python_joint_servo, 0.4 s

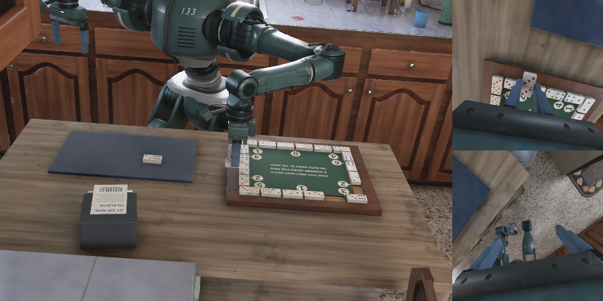R joints 120 53 -97 119 -66 97 -114, 364 -203 1063, 0 0 -100, 0 -100 0, 110. L joints 98 82 -99 105 -90 89 -34, 400 438 920, 1 2 -100, -83 -55 -2, 24. Torso joints 353. Base. Camera 1454 1059 1647, -74 -46 -50, -56 83 7
right.servo_j([2.096, 0.932, -1.686, 2.070, -1.148, 1.690, -1.996])
right.gripper.move(0.110)
left.servo_j([1.716, 1.430, -1.728, 1.831, -1.575, 1.546, -0.585])
left.gripper.move(0.024)
torso.move(0.353)
base.move(0.000, 0.000, 0.000)

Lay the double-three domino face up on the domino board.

left.servo_j([1.679, 1.614, -1.675, 1.622, -1.596, 1.554, -0.986])
left.gripper.move(0.015)
